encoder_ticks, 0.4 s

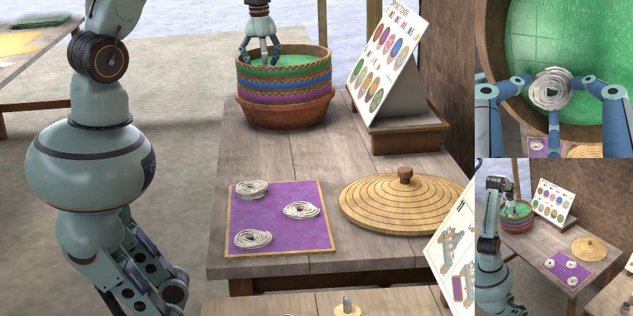R joints -40 27 96 -6 52 68, 385 332 196, 0 0 -100, 91 -41 0, 68, tips 0 -46 146, 31 18 145, -39 23 146. Torso joints 288. Base. Camera 387 -1579 690, -5 92 -38, 100 2 -8
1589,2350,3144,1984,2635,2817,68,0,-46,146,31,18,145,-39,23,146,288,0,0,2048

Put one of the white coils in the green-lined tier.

1590,2357,3144,1983,2633,2816,77,0,-51,147,35,21,146,-43,26,147,287,0,0,2048
